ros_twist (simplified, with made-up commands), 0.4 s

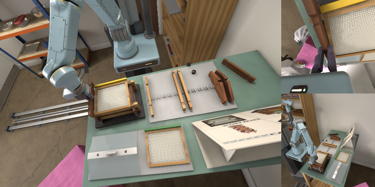R 495 -164 156, -4 2 -100, -4 100 2, 11. Base. Camera 821 139 650, -51 -11 -86, 11 98 -19

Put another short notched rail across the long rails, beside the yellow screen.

twist: {linear: {x: 0.001, y: 0.000, z: -0.039}, angular: {x: 0.00, y: 0.00, z: 0.00}}
gripper: {position: 0.000}
cmd_vel: {linear: {x: 0.000, y: 0.000}, angular: {z: 0.000}}
